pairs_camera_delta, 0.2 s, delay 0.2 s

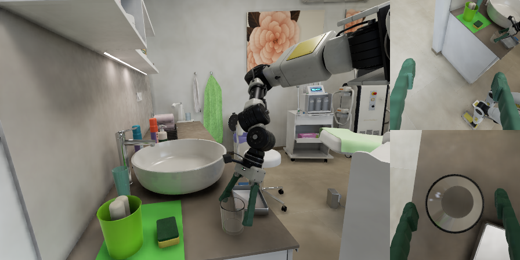R 131 265 628, -34 94 4, -38 -18 91, 124. L 325 -22 -236, -53 48 70, 65 -30 70, 124. Camera 1220, -7 -97 -22

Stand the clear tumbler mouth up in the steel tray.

R: position x=-4 y=+13 z=+1 rotation rx=+0.1 ry=-0.1 rz=+0.4 | L: position x=+1 y=-1 z=+0 rotation rx=+0.0 ry=+0.0 rz=+0.1
